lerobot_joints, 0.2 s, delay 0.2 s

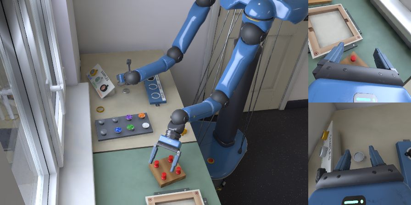R joints -18 29 64 -56 -109 -82, 575 -239 68, -4 -84 -55, -100 5 0, 55. L joints 19 22 87 -20 -60 -157, 671 490 119, 61 52 -60, 65 -76 0, 90. Torso joints 641. Base. Camera 1112 1255 1238, -34 -67 -65, -91 42 4
{"right_j1.pos": -17.9, "right_j2.pos": 29.5, "right_j3.pos": 64.2, "right_j4.pos": -56.1, "right_j5.pos": -109.3, "right_j6.pos": -81.5, "right_grip.pos": 59, "left_j1.pos": 19.2, "left_j2.pos": 22.1, "left_j3.pos": 87.5, "left_j4.pos": -19.5, "left_j5.pos": -60.0, "left_j6.pos": -156.7, "left_grip.pos": 96, "t1.pos": 640.7, "forward.pos": 0.0, "left.pos": 0.0, "turn_left.pos": 0.0}

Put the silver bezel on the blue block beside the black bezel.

{"right_j1.pos": -17.0, "right_j2.pos": 33.5, "right_j3.pos": 55.0, "right_j4.pos": -53.8, "right_j5.pos": -108.0, "right_j6.pos": -75.5, "right_grip.pos": 59, "left_j1.pos": 19.2, "left_j2.pos": 22.1, "left_j3.pos": 87.4, "left_j4.pos": -19.5, "left_j5.pos": -60.0, "left_j6.pos": -156.7, "left_grip.pos": 96, "t1.pos": 640.6, "forward.pos": 0.0, "left.pos": 0.1, "turn_left.pos": 0.0}
